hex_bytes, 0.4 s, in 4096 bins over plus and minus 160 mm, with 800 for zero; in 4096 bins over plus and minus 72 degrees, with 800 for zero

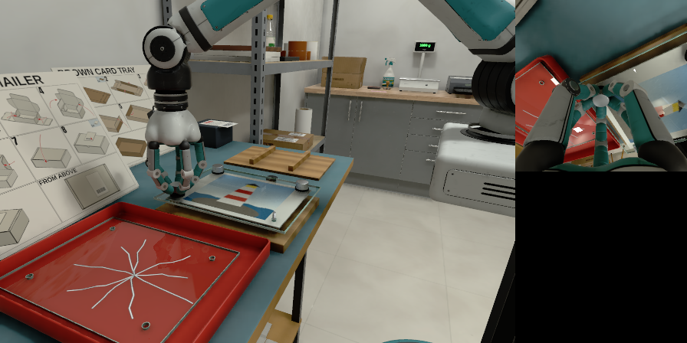R -154 249 599, 0 100 0, 96 0 -29, 21, tips 0 -18 145, 16 -5 145, 10 15 145, -11 15 145, -18 -6 146. Base. Camera 315, 1 34 94, 100 -3 0

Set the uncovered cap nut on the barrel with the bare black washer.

80080481A7FD8018E3F6B80080F7FB800800800800800800800800800800800800800800800
